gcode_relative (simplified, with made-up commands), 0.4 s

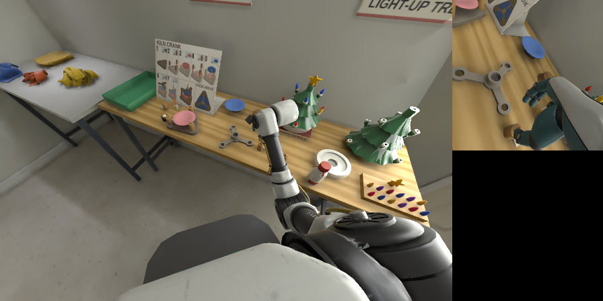R 489 -300 112, 0 0 -100, 100 -9 0, 48, tips 15 15 124, 24 78 126, 7 78 125, -10 40 66, -21 40 59. Base. Camera 62 -28 615, 59 -16 -79, -27 -96 0

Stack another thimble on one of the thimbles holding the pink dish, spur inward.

G91 G1 X0.2 Y1.3 Z0.3 A0.0 B0.0 C0.0 S47.5
M100 (base) -3.7 -7.8 -2.2
